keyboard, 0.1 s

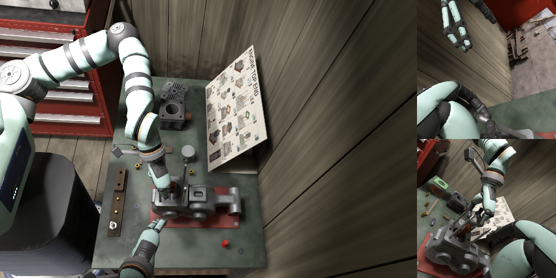R -40 715 146, 7 98 20, 35 -21 91, 81, tips 13 -10 103, 18 89 104, 3 90 105. L -31 775 298, 2 100 -2, -57 3 82, 0, tips 16 -31 90, 16 -46 92, 6 -37 53. Base. Camera 1797, 11 85 52, 99 -13 0

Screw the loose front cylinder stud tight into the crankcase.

L> e12
